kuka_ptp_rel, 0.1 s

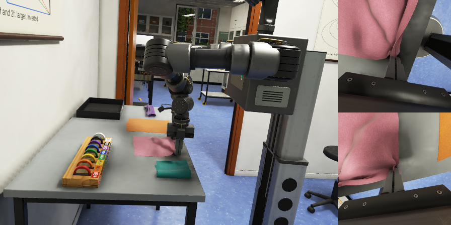R joints 91 15 -126 126 -60 -19 13, 354 -151 22, 0 0 -100, 5 -100 0, 2. L joints 89 -3 -121 116 -62 -14 119, 345 37 22, 0 0 -100, -100 -5 0, 2. Torso joints 802. Base. Camera 406 1113 464, -1 -97 -25, -100 -1 9

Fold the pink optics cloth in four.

R: PTP_REL {A1 -0.58, A2 0.00, A3 -0.16, A4 -0.58, A5 0.16, A6 -0.34, A7 -0.53}
R: GRIP(0.0)
L: PTP_REL {A1 -0.38, A2 -0.02, A3 -0.21, A4 -0.40, A5 0.12, A6 -0.23, A7 -0.35}
L: GRIP(0.0)
